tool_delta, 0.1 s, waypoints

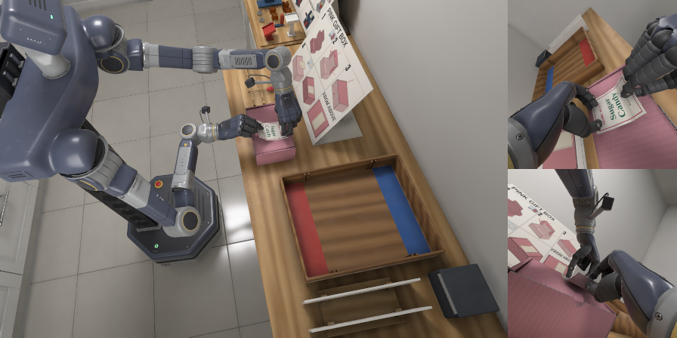R -28 844 600, 86 50 2, 50 -86 -1, 0, tips 16 39 123, 17 52 124, 6 45 63, -11 43 57, -22 41 52. L 56 859 615, -1 100 3, -29 -3 96, 27, tips 15 -25 125, 24 -67 125, 7 -68 125, -10 -40 66, -22 -39 59. Base. Camera 1798, -5 88 47, 100 5 0

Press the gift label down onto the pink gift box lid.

R500503500t500497500i499503500m500500500r500500500l500500500 L500501503500500499501t500501499i500499500m499499500r500500500l500500500 B500500500
